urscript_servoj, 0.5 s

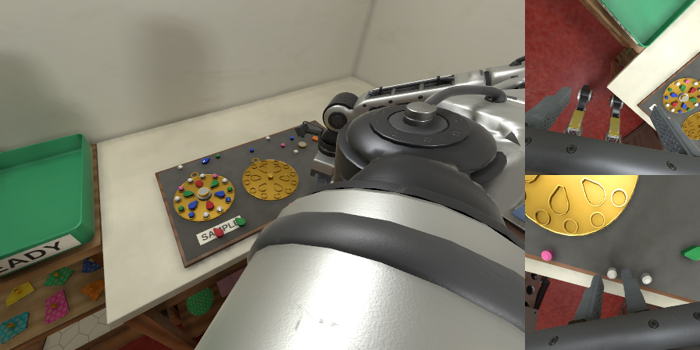R joints 80 129 -108 128 79 -66 0, 142 -483 823, 0 0 -100, 0 -100 0, 26. L joints 110 6 -87 70 -73 102 -114, 462 -13 1089, 0 0 -100, 0 -100 0, 110. Torso joints 376. Base. Head -60 45. Camera 81 -70 1251, 35 -61 -71, -87 -50 0
servoj([1.3973, 2.2456, -1.8842, 2.2297, 1.3754, -1.1511, 0.0077]) # right
rq_move(194) # right
servoj([1.9227, 0.1109, -1.5140, 1.2154, -1.2707, 1.7770, -1.9956]) # left
rq_move(0) # left
set_torso([0.376])
set_base([0.000, 0.000, 0.0000])
set_head([-1.0466, 0.7871])

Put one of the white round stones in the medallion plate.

servoj([1.3940, 2.2215, -1.9356, 2.2140, 1.3426, -1.1052, 0.0262]) # right
servoj([1.9223, 0.1114, -1.5141, 1.2163, -1.2708, 1.7768, -1.9953]) # left
set_base([0.000, 0.000, 0.0001])
set_head([-1.0455, 0.7870])
